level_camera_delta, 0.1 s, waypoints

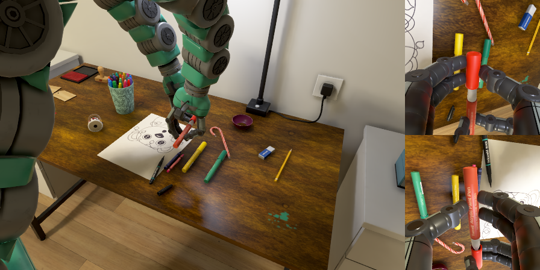R -42 468 604, -23 97 8, -90 -24 36, 8, tips 0 -12 144, 12 13 145, -12 13 145. L -13 469 694, 42 90 -12, 84 -43 -34, 10, tips 0 15 145, 12 -13 147, -12 -13 146. Camera 598, 1 61 79, 100 -2 0

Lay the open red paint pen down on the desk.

R496501490499500499492t500527484i500475486m500477489 L507498517500500500490t500469481i500525487m500524488
